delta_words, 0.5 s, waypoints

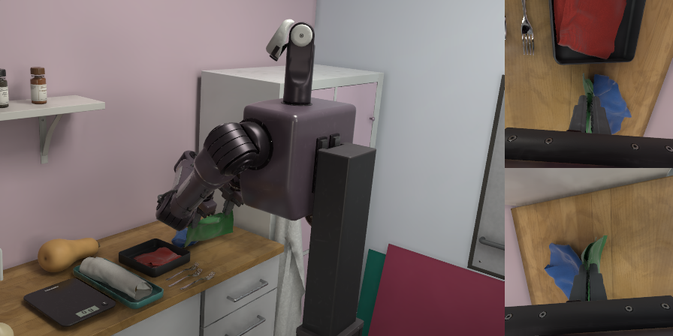R -52 709 1895, -25 91 33, 72 40 -57, 2. L -161 709 1754, -25 93 28, -72 -36 59, 6. Base. Camera 1708, 2 27 96, 100 -6 0

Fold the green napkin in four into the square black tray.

R right 1 up 19 near 1 tipaway 4 tipleft 4 open 1 L left 1 up 18 away 1 tipaway 4 tipleft 4 close 1 B500500500
